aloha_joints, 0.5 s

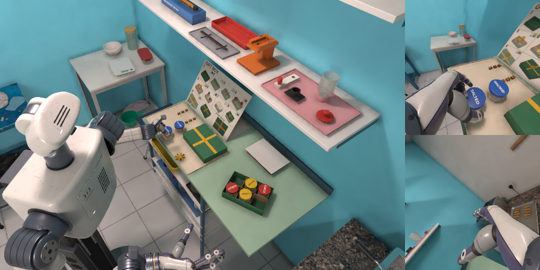R joints 9 16 -14 141 12 -49 98, 501 -82 428, 50 86 3, 86 -50 8, 96, tips 15 -12 123, 21 106 124, 4 106 125, -13 107 122, -28 104 102. L joints -47 9 45 120 -11 -65 123, 130 635 63, 46 39 -80, 64 -76 0, 44, tips 15 -7 125, 15 -87 126, 6 -43 74, -10 -40 66, -21 -39 59. Torso joints 889. Camera 562 -422 1248, -14 66 -74, 98 22 1
[-0.825, 0.159, 0.785, 2.088, -0.189, -1.131, 2.155, 0.45, 0.015, -0.007, 0.125, 0.015, -0.087, 0.126, 0.006, -0.043, 0.074, -0.010, -0.040, 0.066, -0.021, -0.039, 0.059, 0.149, 0.284, -0.247, 2.462, 0.206, -0.854, 1.715, 1.00, 0.015, -0.012, 0.123, 0.021, 0.106, 0.124, 0.004, 0.106, 0.125, -0.013, 0.107, 0.122, -0.028, 0.104, 0.102, 0.889]

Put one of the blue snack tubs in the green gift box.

[-0.822, 0.157, 0.783, 2.086, -0.192, -1.131, 2.155, 0.37, 0.015, -0.012, 0.125, 0.015, -0.081, 0.126, 0.006, -0.043, 0.073, -0.010, -0.040, 0.066, -0.021, -0.039, 0.059, 0.149, 0.283, -0.248, 2.462, 0.205, -0.853, 1.715, 1.00, 0.015, -0.012, 0.123, 0.021, 0.106, 0.124, 0.004, 0.106, 0.125, -0.013, 0.107, 0.122, -0.028, 0.104, 0.102, 0.889]
